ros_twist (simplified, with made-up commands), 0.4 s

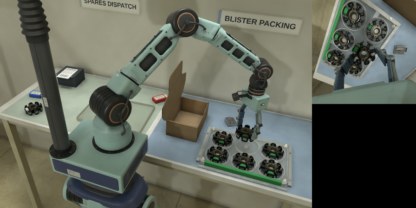R 382 -439 112, -3 1 -100, 70 71 -1, 86. Base. Camera -660 -422 897, 77 29 -56, 36 -93 1

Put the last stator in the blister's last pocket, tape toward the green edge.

twist: {linear: {x: 0.006, y: -0.034, z: -0.056}, angular: {x: 0.00, y: 0.00, z: 0.00}}
gripper: {position: 0.076}
cmd_vel: {linear: {x: 0.000, y: 0.000}, angular: {z: 0.000}}
